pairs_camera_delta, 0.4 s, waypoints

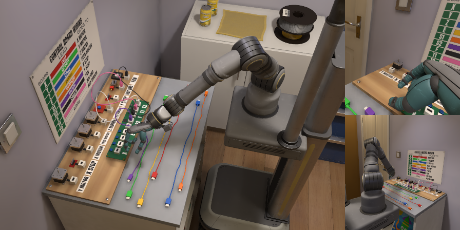R -143 123 1238, -25 94 21, -97 -23 -12, 12, tips 13 21 105, 13 56 106, 5 37 62. Base. Camera 1960, 0 -68 -74

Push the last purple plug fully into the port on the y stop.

position x=+0 y=+45 z=+19 rotation rx=-14.8 ry=+14.1 rz=+2.9 thumb thumb_x=+0 thumb_y=+0 thumb_z=+0 index index_x=+0 index_y=+0 index_z=+0 middle middle_x=+0 middle_y=+0 middle_z=+0 | base forward=+0 left=+0 turn_left=+0.0
